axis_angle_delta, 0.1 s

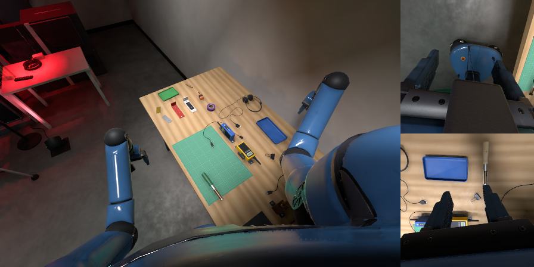R 460 -659 1103, 14 -18 -98, -92 -40 -6, 52. L 501 172 982, 0 0 -100, 0 -100 0, 94. Base. Camera 99 -21 1706, 55 -16 -82, -29 -96 0

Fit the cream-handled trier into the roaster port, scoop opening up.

right position: -0.9 -5.0 0.8; rotation: 0.41 0.54 -0.74 4.0
left position: 0.0 0.0 0.0
base: 0.0 0.0 0.0
